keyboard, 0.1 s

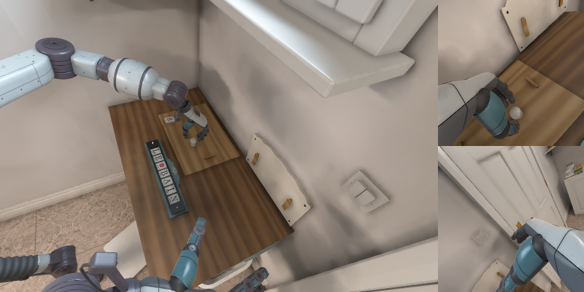R 55 432 92, 53 40 75, 78 10 -61, 119, tips 21 -14 152, 30 130 154, 6 130 155. L -60 780 680, -21 98 -4, -95 -22 -21, 42, tips 21 -27 153, 34 -89 154, 9 -90 154. Base. Camera 855, 7 78 62, 100 -9 0

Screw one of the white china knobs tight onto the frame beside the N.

-
